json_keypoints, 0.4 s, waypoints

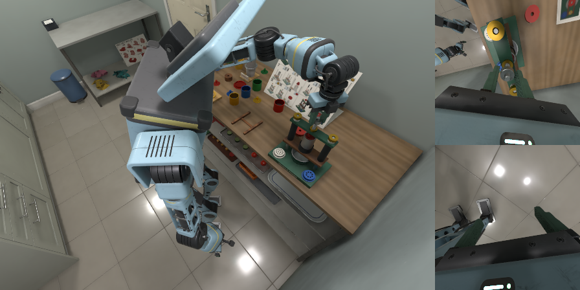R 118 -300 393, 0 0 -100, -2 -100 0, 110. L 532 -14 1134, 0 0 -100, 98 21 0, 34. Base. Camera 222 -552 1716, -8 60 -80, 100 3 -8
{"right": {"points": [117.3, -300.5, 512.9, 118.7, -235.3, 393.0, 116.6, -365.3, 392.8]}, "left": {"points": [532.7, -14.6, 1254.1, 558.6, -8.4, 1134.1, 505.8, -20.1, 1134.2]}, "base": [0.0, 0.0, 0.000]}

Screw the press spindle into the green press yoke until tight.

{"left": {"points": [532.0, -14.0, 1254.2, 554.3, -7.6, 1134.2, 508.8, -19.7, 1134.3]}, "base": [-0.2, 0.1, 0.000]}
